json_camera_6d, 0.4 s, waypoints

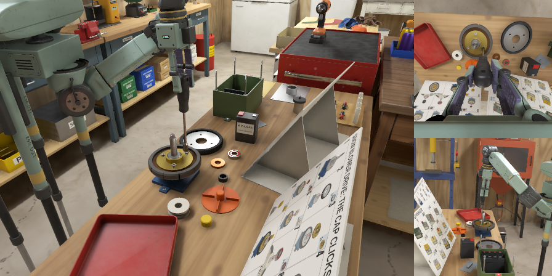R -65 -142 767, 8 88 48, 42 -46 78, 31. Base. Camera 570, -2 -85 -53
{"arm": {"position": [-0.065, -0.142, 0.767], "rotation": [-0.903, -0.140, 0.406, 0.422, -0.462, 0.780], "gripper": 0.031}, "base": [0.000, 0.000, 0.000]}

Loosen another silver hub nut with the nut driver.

{"arm": {"position": [-0.065, -0.137, 0.768], "rotation": [-0.389, -0.410, 0.825, 0.920, -0.216, 0.327], "gripper": 0.022}, "base": [0.000, 0.000, 0.000]}
